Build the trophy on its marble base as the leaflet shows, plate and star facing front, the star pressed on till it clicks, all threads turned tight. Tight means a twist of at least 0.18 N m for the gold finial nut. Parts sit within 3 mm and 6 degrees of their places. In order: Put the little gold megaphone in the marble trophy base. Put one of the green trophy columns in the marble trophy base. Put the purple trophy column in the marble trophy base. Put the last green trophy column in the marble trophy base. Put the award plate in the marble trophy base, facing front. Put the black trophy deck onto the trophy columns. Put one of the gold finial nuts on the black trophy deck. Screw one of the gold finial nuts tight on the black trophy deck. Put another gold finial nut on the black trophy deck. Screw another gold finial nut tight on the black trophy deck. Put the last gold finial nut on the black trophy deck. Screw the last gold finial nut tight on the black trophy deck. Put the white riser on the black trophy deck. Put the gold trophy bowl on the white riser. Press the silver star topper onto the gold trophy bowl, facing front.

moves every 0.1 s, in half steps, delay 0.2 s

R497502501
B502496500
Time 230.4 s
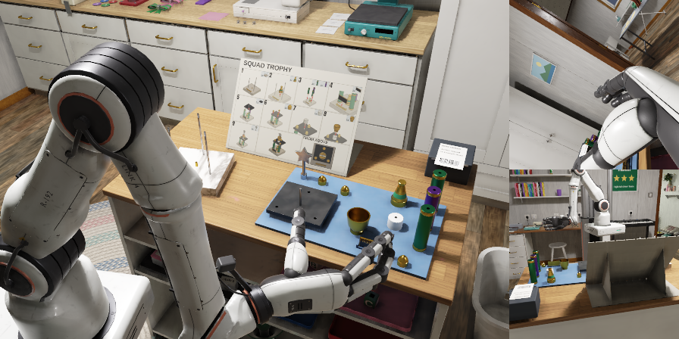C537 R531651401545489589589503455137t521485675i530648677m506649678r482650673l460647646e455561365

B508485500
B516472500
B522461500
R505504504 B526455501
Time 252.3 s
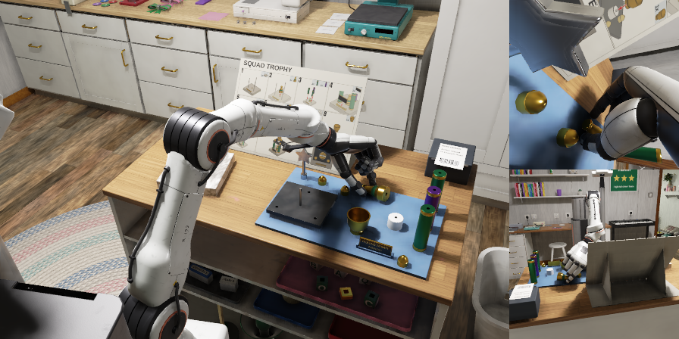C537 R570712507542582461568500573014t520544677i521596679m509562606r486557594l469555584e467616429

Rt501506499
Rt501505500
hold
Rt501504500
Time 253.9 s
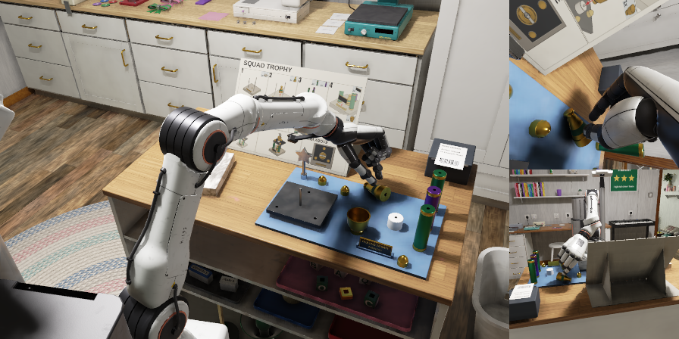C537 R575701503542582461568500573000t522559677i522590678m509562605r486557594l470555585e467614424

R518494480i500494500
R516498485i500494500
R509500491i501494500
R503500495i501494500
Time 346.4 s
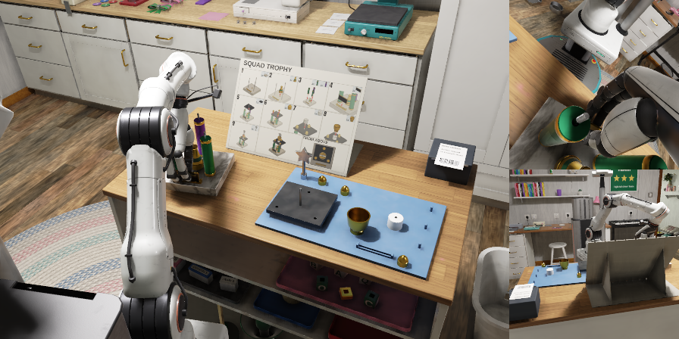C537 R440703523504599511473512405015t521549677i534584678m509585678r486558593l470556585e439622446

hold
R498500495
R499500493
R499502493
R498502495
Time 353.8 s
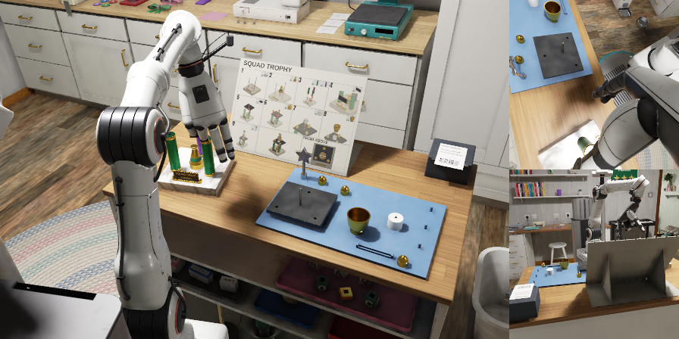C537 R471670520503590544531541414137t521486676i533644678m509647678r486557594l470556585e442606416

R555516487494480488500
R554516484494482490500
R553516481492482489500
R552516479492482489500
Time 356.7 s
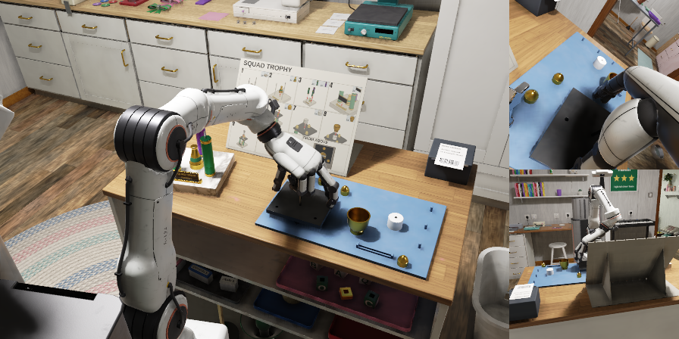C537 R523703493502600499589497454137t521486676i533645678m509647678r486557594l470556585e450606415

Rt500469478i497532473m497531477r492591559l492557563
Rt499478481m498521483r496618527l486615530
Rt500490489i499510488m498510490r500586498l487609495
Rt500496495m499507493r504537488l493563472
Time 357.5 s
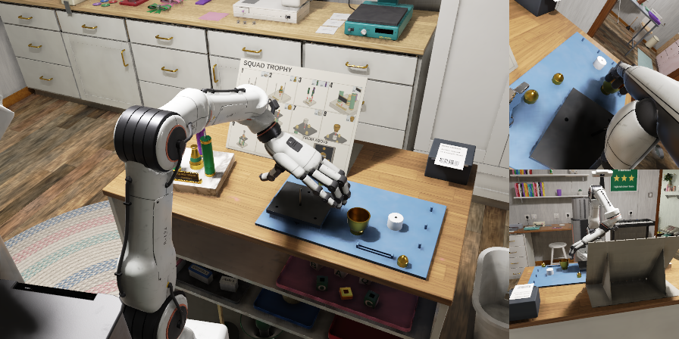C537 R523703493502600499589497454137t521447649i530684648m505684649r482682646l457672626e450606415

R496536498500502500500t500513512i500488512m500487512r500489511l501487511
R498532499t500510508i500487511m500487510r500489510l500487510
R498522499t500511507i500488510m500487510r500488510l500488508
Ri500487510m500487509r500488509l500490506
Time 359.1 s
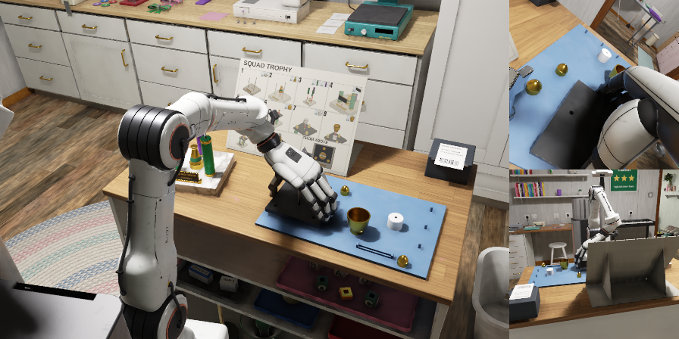C537 R523711492502600499588498453137t524478671i529652676m506650677r482649672l460644648e451607417

R498500499t496518503i500480506m501491501r501494501
R498486499
R498464499
R496434503500498500500
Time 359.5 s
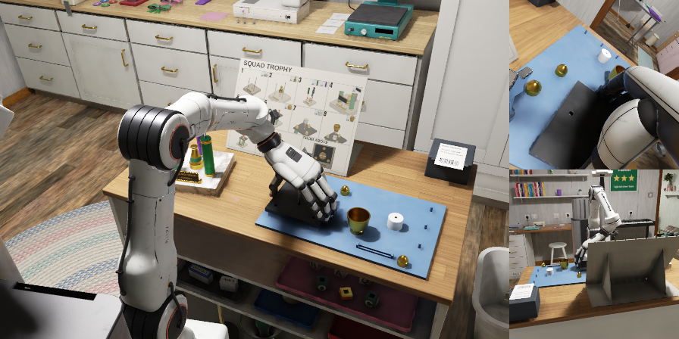C537 R523711492502600499588497453137t523478671i530651676m506649678r482648673l460641649e451607417

R491410505500496500500t495518503
R481398511500494500500
R469402518500494500500
R457408528500494500500
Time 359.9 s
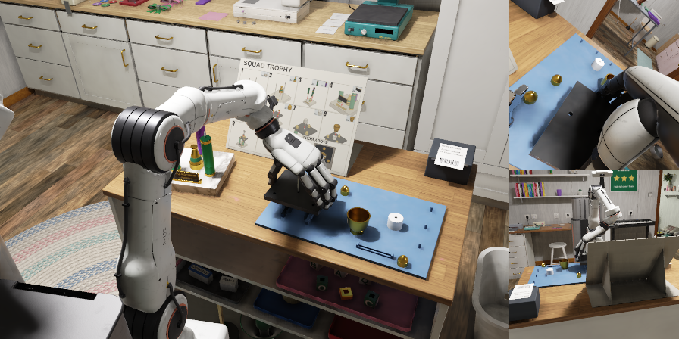C537 R522695493503600499589497455137t522478671i530651676m506649678r482648672l460641649e448605412

R445416536500494500500
R435432542499492502500
R423444549499492502500
R416458555499492502500t496517503r501493502
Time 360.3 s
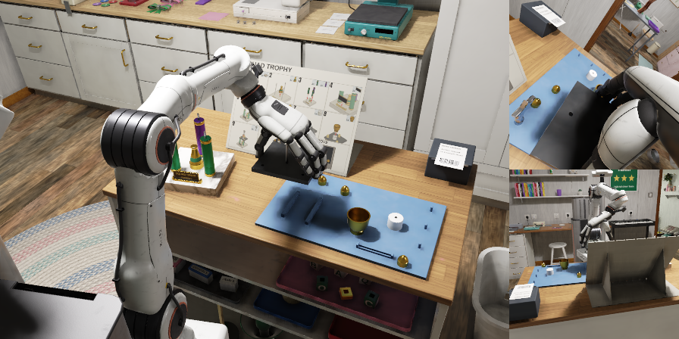C537 R512675500503600499591497459137t521478671i530651676m506649678r482648672l460641649e445605411

R415470557499492502500
R411478559501492503500
R410480559501492503500
R410482559501490503500
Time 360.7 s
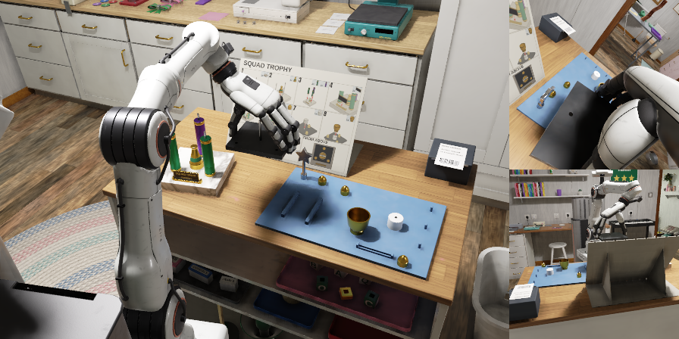C537 R494666512503600499593497464137t521477671i530651676m506649678r483648673l460641649e443607418

R410482559501490503500
R410482559501492503500t496516503i499480506
R410484559502492501500
R410490559502492501500
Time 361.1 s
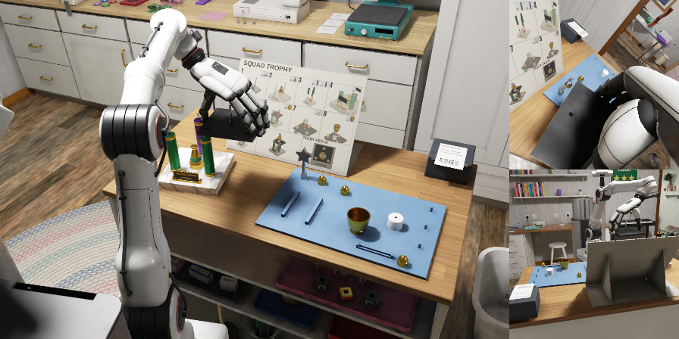C537 R474661525503600499595497470137t521477671i530651676m506649678r483648673l460641649e438611429

R409496560501494503500
R415514557501494503500
R428532548501494503500
R452542530t498516503m500492501
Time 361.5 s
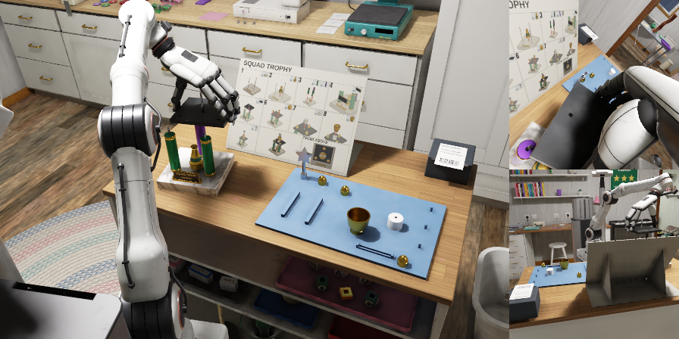C537 R454659538503600499597497474137t520477671i530650676m506648678r483648673l460641649e431620443

R481540513
R497524501
hold
hold
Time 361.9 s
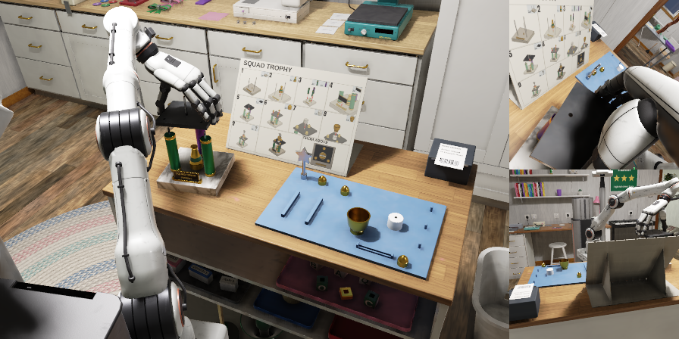C537 R445667543503600499597497476137t521477671i530650676m506648678r483648673l460641649e428623446

R503500499
hold
R505500498503500499500
R509496500504502500500t498515503r500494502
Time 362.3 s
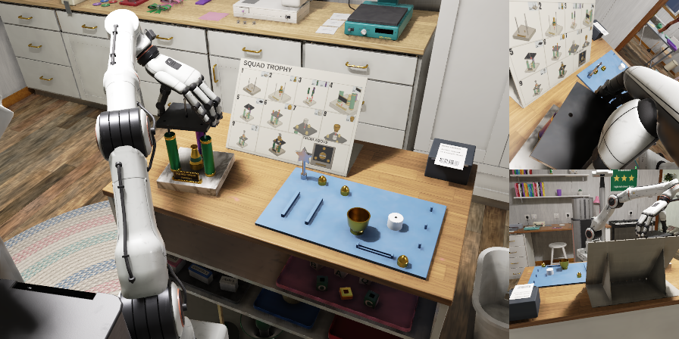C537 R446667544502600499597498476137t521477671i530650676m506648678r483648673l460641649e428623446

R511496501504504500500
R507498499
hold
hold
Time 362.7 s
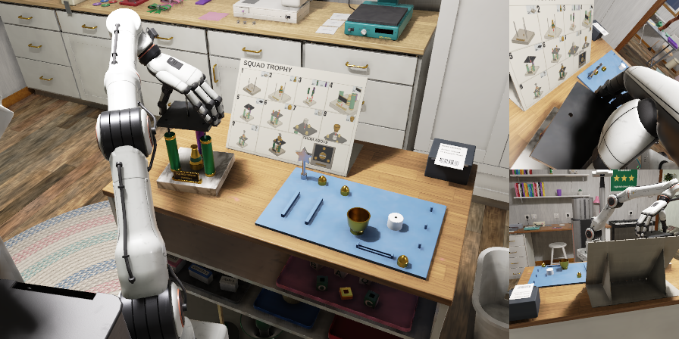C537 R447667544502600502597498475137t521476671i530650676m506648678r483648673l460641649e429623446

hold
hold
hold
R500500496
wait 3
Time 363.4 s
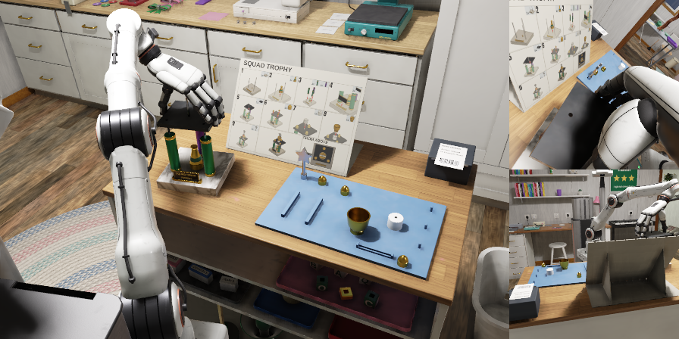C537 R447667544503600502597498475137t521476671i530650676m506648678r483648673l460641649e429623446

R504508497t499515503i499480506r500495501
R503514499
R501514498
R499510497
R502510496
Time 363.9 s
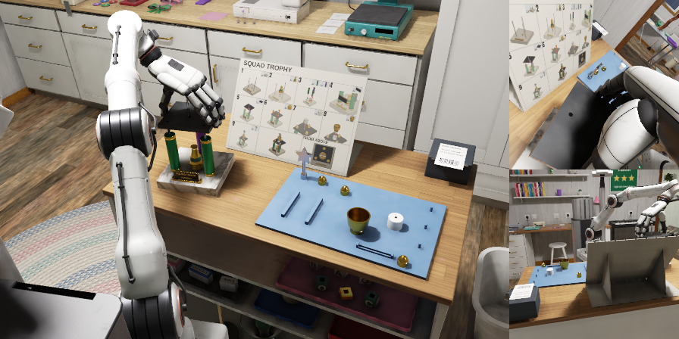C537 R447669544503600502597498475137t522476671i530650677m506648678r482647673l460641649e429622445

R502512496
R501512498
R499510497
hold
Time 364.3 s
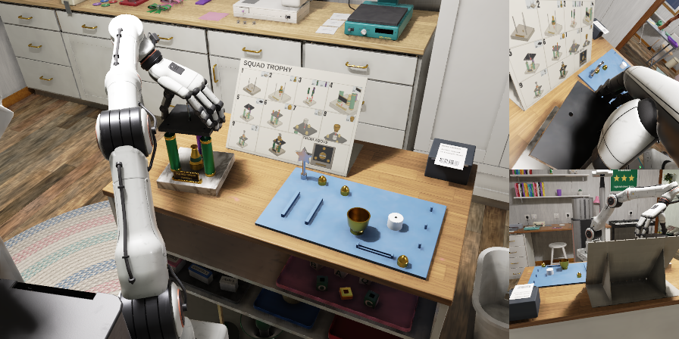C537 R447671544503600502597498475137t522476671i530650677m506648678r482647673l460641649e429622445

hold
R501500498
hold
hold
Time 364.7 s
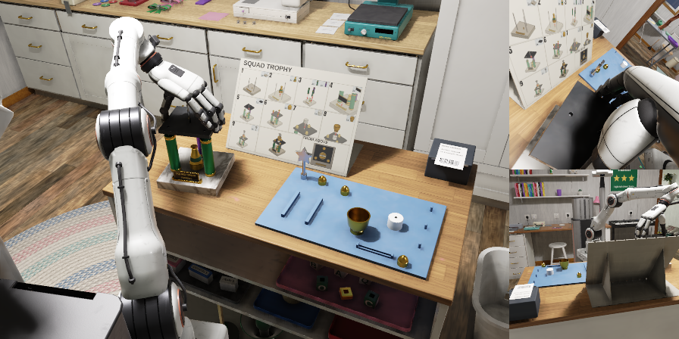C537 R447672544503600502597498475137t522476671i530650677m506648678r482647673l460641649e429622445

R501502498497500501500t497515503i500479506r501495501
R501506498496500503500
R501510498497500501500
R502512496
R501512498
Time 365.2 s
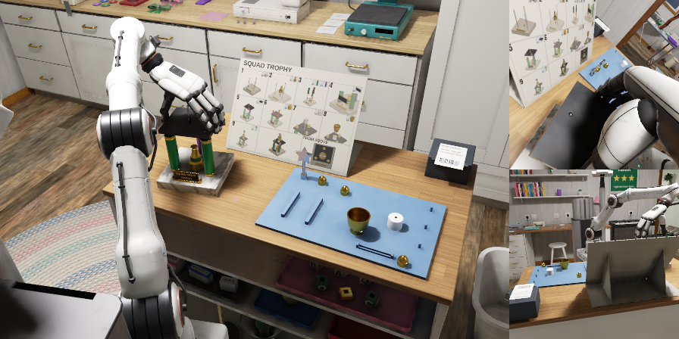C537 R447673544502600500597498475137t522476671i530650677m506648678r483647673l460641649e429623446

R501510498
R499508497
R500506496
R502504496
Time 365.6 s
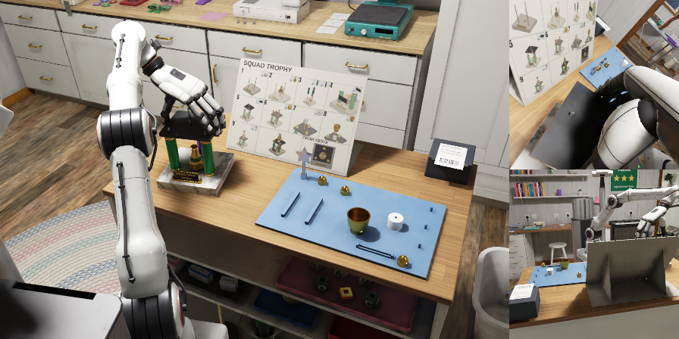C537 R447676544502600500597498475137t522476671i530650677m506648678r483647673l460641649e429623446

hold
hold
Rt498508501i499489503m500496500r500497501l500501500
Rt500501500i500499500m500500501r500500501
Rt500499500i500501500m500501500r500501500
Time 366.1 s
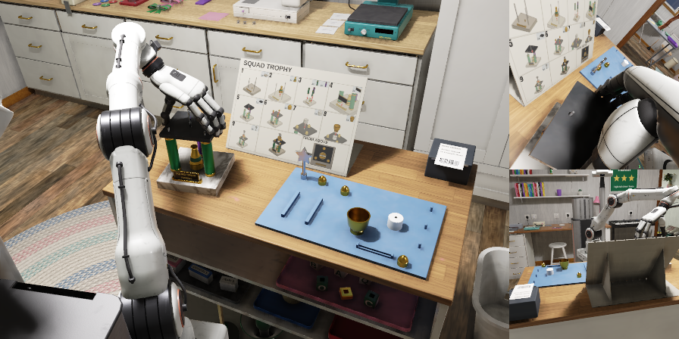C537 R447676544502600500597498475137t522476671i530650676m506648678r483648673l460642649e429623446

Rt500499499i500502499m500502499r500502499l500501499
Rt500498499i500502499m500502499r500502498l500502499
Rt500498498i500502498m500503498r500503498
Rt500493495i500511493m500512492r500509494l500510494
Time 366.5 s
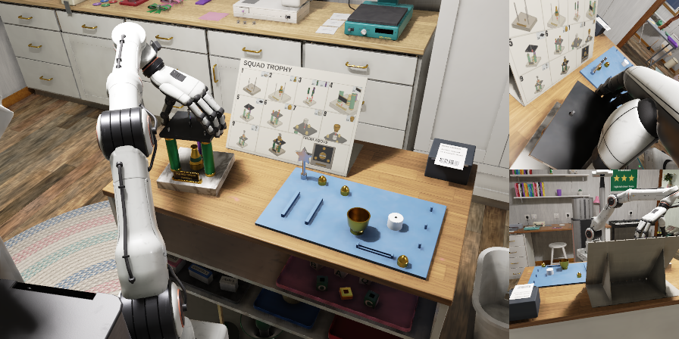C537 R447676544502600500597498475137t522473669i530652675m506650677r483650673l460643648e429623446

Rt504493495i500512493m500512492r500510494l501511493
Rt498497498i500508495r500511494l501511493
Rt498502501r500507496l500510493
Rt498504502
